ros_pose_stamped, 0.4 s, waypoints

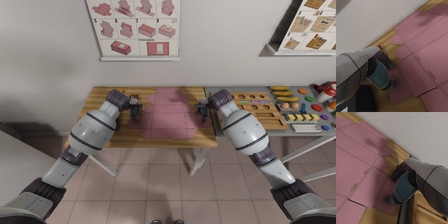R 646 -216 26, -13 1 -99, 99 -1 -13, 68, tips 22 15 154, 30 104 155, 6 103 155. L 644 207 25, -13 0 -99, -99 0 13, 47, tips 22 -31 152, 30 -96 154, 6 -100 154. Base. Head 0 52. Camera 131 0 720, 62 0 -79, 0 -100 0
right_pose: {position: {x: 0.6463, y: -0.2157, z: 0.0259}, orientation: {x: -0.708, y: -0.704, z: 0.043, w: 0.046}}
right_gripper: {position: 0.0679}
right_thumb: {thumb_x: 0.0216, thumb_y: 0.0153, thumb_z: 0.1535}
right_index: {index_x: 0.0297, index_y: 0.1042, index_z: 0.1547}
right_middle: {middle_x: 0.0060, middle_y: 0.1029, middle_z: 0.1545}
left_pose: {position: {x: 0.6439, y: 0.2072, z: 0.0245}, orientation: {x: 0.706, y: -0.705, z: -0.045, w: 0.048}}
left_gripper: {position: 0.0470}
left_thumb: {thumb_x: 0.0223, thumb_y: -0.0306, thumb_z: 0.1520}
left_index: {index_x: 0.0295, index_y: -0.0964, index_z: 0.1539}
left_middle: {middle_x: 0.0060, middle_y: -0.0997, middle_z: 0.1537}
base: {forward: 0.0000, left: 0.0000, turn_left: 0.000}
head: {pan: 0.000, tilt: 0.907}

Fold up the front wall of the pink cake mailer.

right_pose: {position: {x: 0.6077, y: -0.2157, z: 0.0228}, orientation: {x: -0.705, y: -0.706, z: 0.050, w: 0.048}}
right_gripper: {position: 0.0710}
right_thumb: {thumb_x: 0.0217, thumb_y: 0.0122, thumb_z: 0.1536}
right_index: {index_x: 0.0297, index_y: 0.1030, index_z: 0.1547}
right_middle: {middle_x: 0.0060, middle_y: 0.1041, middle_z: 0.1545}
left_pose: {position: {x: 0.6038, y: 0.2075, z: 0.0194}, orientation: {x: 0.705, y: -0.705, z: -0.055, w: 0.053}}
left_gripper: {position: 0.0721}
left_thumb: {thumb_x: 0.0210, thumb_y: -0.0123, thumb_z: 0.1532}
left_index: {index_x: 0.0299, index_y: -0.1062, index_z: 0.1542}
left_middle: {middle_x: 0.0060, middle_y: -0.1039, middle_z: 0.1542}
base: {forward: -0.0001, left: 0.0001, turn_left: 0.000}
head: {pan: -0.002, tilt: 0.908}
